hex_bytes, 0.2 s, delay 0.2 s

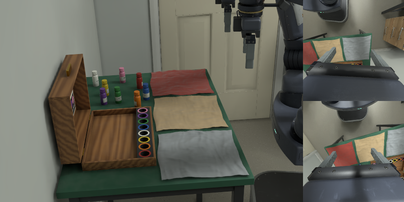R 256 436 1440, 0 100 0, -15 0 -99, 110. L 253 422 1071, 0 100 0, -15 0 -99, 110. Base. Camera 734, -3 46 89, 100 6 0

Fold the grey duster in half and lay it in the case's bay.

7EF80B8058038078000007EE809809803807800000A6F9018B3
